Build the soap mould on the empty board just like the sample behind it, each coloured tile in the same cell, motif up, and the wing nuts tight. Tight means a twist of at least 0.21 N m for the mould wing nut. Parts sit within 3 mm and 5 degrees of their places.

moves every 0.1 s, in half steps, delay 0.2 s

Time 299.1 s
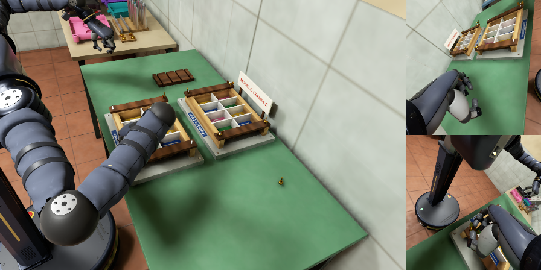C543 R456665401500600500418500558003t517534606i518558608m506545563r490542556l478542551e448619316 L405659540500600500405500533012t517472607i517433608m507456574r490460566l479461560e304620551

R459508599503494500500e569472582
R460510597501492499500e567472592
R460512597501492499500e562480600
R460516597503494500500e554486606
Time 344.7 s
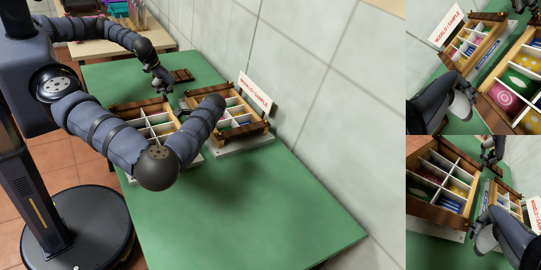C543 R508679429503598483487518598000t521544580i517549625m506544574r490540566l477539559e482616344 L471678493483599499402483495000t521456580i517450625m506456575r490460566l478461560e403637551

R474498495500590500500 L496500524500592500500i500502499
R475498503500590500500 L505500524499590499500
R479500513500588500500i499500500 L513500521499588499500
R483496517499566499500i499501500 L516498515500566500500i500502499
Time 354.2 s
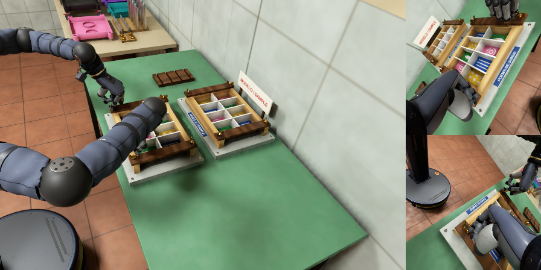C543 R459678411512598486433518572000t521544580i517548624m506544574r490540566l478539559e440616332 L424678470482598502402482509000t521456580i517453624m506456575r490460566l478461560e340636512

R491500475500592500500i500497499 L492500523499590499500
R484500479500590500500 L499500524500588500500
R478500485500586500500i501494498 L508500521500588500500
R476500494500584500500 L515498519500586500500
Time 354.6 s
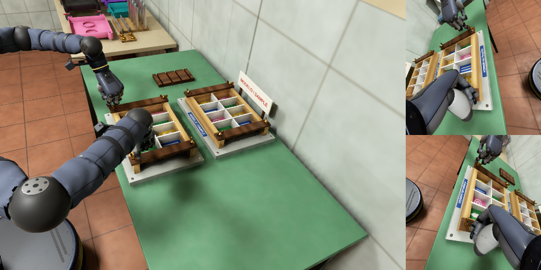C543 R460678405501598482495518598000t521544580i516553626m506544574r490540566l478539559e435614318 L421678473487598513430482569000t521456580i517451625m506456575r490460566l478461560e339636513

R477502503500584500500i501494498 L520498511500584500500
R479500510500584500500i501494498e509488517 L521500501500584500500i500501500
R485494513500544500500 L517492497500546500500
R492484512500474500500i500499500 L508482497501474501500
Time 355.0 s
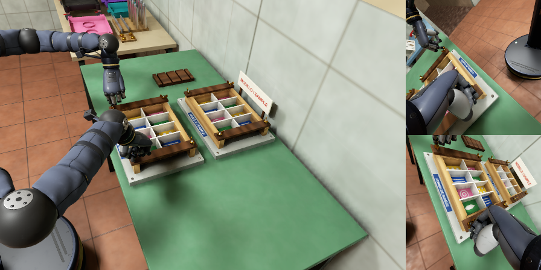C543 R455678404491598485549518585000t521544580i517550625m506544574r490540566l478539559e432614313 L424678477496598517479482596000t521456580i517452624m506456574r490460566l478461560e349635506

R497476509499426499500i500499500 L501476499501426501500e464498535
R505480513499412499500i500499499 L497482492500412500500e456500541
R510490518500410500500i500499500 L500492483500410500500i500498501e460504534
R516498521500408500500i500501501 L501500479500410500500i500499500e465502528
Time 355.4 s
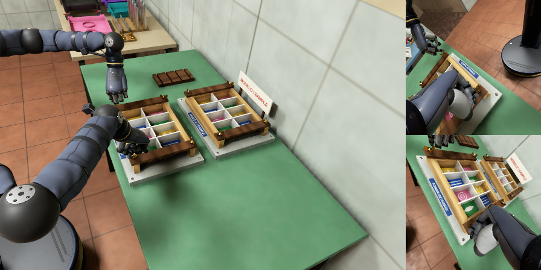C543 R453675406491598485550518585000t521544580i517547624m506544574r490540566l478539559e432612314 L426675476496598518480482596000t521456580i517454624m506456575r490460566l478461560e351633505

R516502521500406500500i500500501e524520547 L502502477500408500500
R513502521500404500500i500501500e527540556 L499502477499404499500e480522509
R507514513500398500500 L495512485499398499500e487554493
R503526503500398500500 L494524494500396500500i500498501e494546489
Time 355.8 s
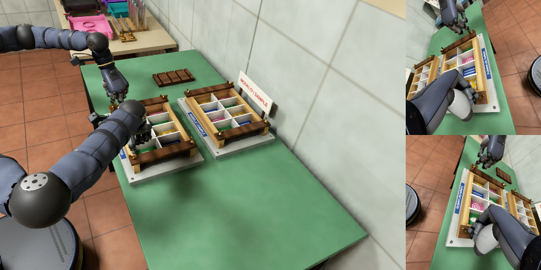C543 R457674410503598482484518597000t521544580i518546624m506544574r490540566l478539559e436613322 L426674472486598512423481561000t521456580i518454624m506456575r490460566l478461560e343633511

R508520494500458500500 L489520500500458500500
R517508483500540500500 L480508503500542500500
R512500473500584500500 L478500509500584500500
R501498470501592499500i499503501 L482498516500592500500
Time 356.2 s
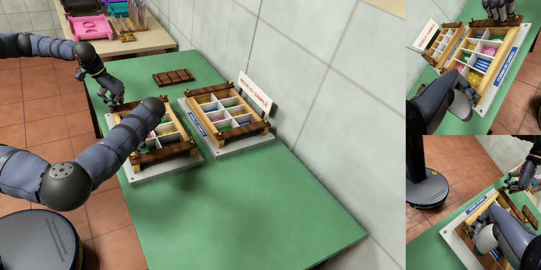C543 R459678411512598487433518572000t521544580i517548624m506544574r490540566l478539559e440619332 L424678469482598501402482508000t521456580i518453624m506456575r490460566l478461560e341641511

R492500473501594499500i499503501 L491500524500592500500
R485500478500594500500 L499500527500592500500i500502499
R478502485500590500500 L508500524499592501500
R474502495500586500500i500498500e485492478 L513500518499588501500i499502499
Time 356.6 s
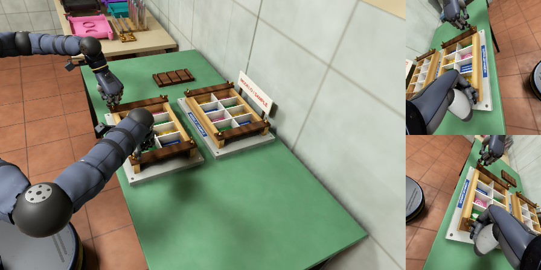C543 R460678406502598482492518598000t521544580i516552626m506544574r490540566l478539559e435618318 L421678473487598512428482567000t521456580i518450625m506456575r490460566l478461560e339640512

R475502503500586500500i500497499e497490497 L519500509500586500500e560470460
R478502512500588500500i501495499 L520500502500588500500e567464450
R482492516500546500500i501492498 L517492500500548500500
R491480516500472500500i501494498 L508482497500474500500
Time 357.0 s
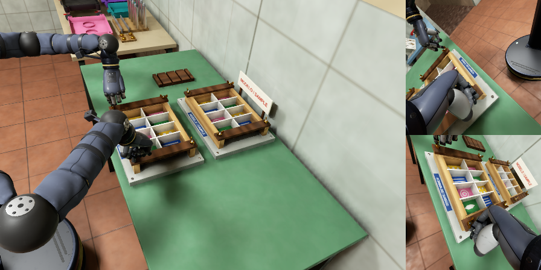C543 R455678403490598485555518582000t521544580i516552626m506544574r490540566l478539559e432616312 L424678476497598517486482597000t521456580i518454624m506456574r490460566l478461560e349637505

R497476511500422500500 L501474496500424500500
R506482514501408499500 L498482490500408500500i499498501
R513492518501408499500i500501500 L501492482500406500500
R516498521500406500500i500502501 L502500477500406500500
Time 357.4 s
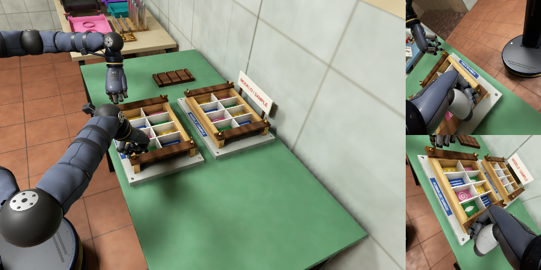C543 R453675406491598484548519585000t521544580i518544623m506544574r490540566l478539559e433616314 L426675476496598517479482596000t521456580i518455624m506456575r490460566l478461560e350635505

R515502522500404500500 L499502477500406500500i500498501e475518515
R512504520500402500500 L498506479500402500500e484546496
R506516511500396500500i499502501 L495516487499396499500e491556486
R504524501501404501500 L493524496499406499500e491542489
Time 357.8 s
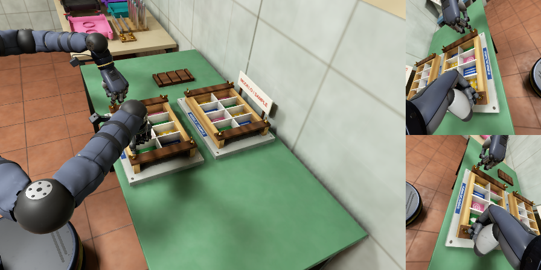C543 R457674410504598482481518596000t521544580i518546624m506544574r490540566l478539559e437617322 L426674471485598511421481559000t521456580i517453624m506456575r490460566l478461560e343638510

R510518490501476501500e503518508 L487516502500476500500e487516502
R515506481500554500500 L480506503501552501500
R509500473500586497500 L478500509500586500500
R501500470500592497500 L482500516499592501500
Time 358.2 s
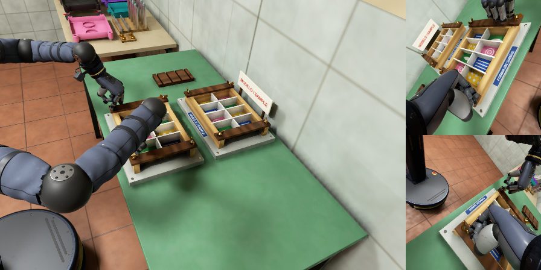C543 R459678411511599487434517573000t521544580i517548624m506544574r490540566l478539559e440620331 L424678470483598502402483510000t521456580i518453624m506456575r490460566l478461560e340646509

R492500473500594500500 L491500524499594501500i500502499
R484500479500594500500 L502500527500594500500
R477502486500592500500e481488462 L509500522500592500500
R474502495500590500500 L516498515499590501500
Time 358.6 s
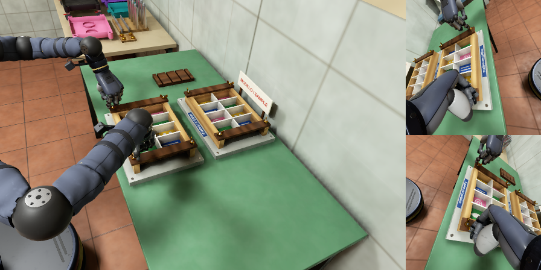C543 R460678406503598482486518597000t521544580i517551625m506544574r490540566l478539559e434620317 L421678472486598512424482563000t521456580i517450625m506456575r490460566l478461560e340644510

R476500505500588500500 L520498508500590500500i499500500e564460459
R478500512500584500500i501496499 L520498499500584500500e562458455
R486490515501526499500i501496499 L514490497500526500500
R495478511501452499500 L506480497500454500500i499497501
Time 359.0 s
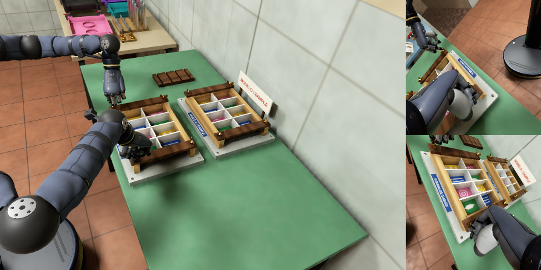C543 R455678404489598485559518579000t521544580i517550625m506544574r490540566l478539559e432618313 L424678477498598518491482598000t521456580i518455624m506456575r490460566l478461560e350639503

R500476511500416500500i500498499 L500476494500418500500
R507484515500408500500 L500484486500408500500i499497501
R513494521500406500500i499502501 L502494480499406499500i500499500
R516502521500404500500e522500543 L502502477499404499500e469532515
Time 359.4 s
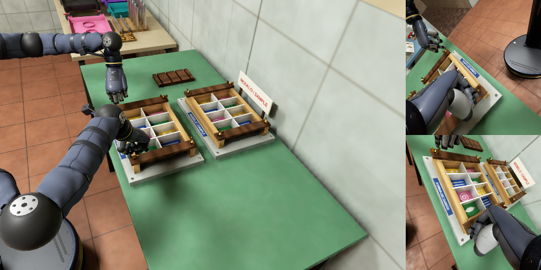C543 R454675406492598484544518588000t521544580i518545624m506544574r490540566l478539559e432618314 L426675476495598518474482595000t521456580i517453624m506456575r490460566l478461560e350637504

R515502522501400499500 L499504477500402500500e481558491
R512508517501396499500 L497510483499396501500i500501500e488558483
R504522507500388500500 L496520490500388500500i500501500e491542486
R501522501500410500500 L497522497500412500500i500501500
